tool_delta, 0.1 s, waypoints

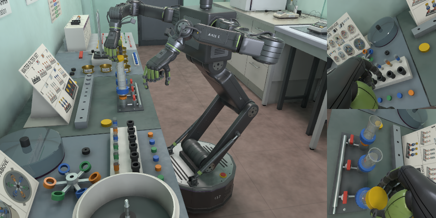R -241 436 1413, 12 96 27, -33 29 -90, 39, tips 15 19 124, 22 75 126, 4 71 125, -12 67 122, -27 69 109. L -23 396 946, 1 100 0, 91 -1 42, 46, tips 15 -5 124, 15 -88 125, 6 -44 74, -10 -40 66, -21 -38 59. Base. Camera 1409, 0 47 88, 100 -1 0

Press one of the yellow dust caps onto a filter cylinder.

R500496501500500500485t502525493i499484497m501490497r500500500l500500500 L501500500500500500501t500500500i500499500m500501500r500500500l500500500 B500500500
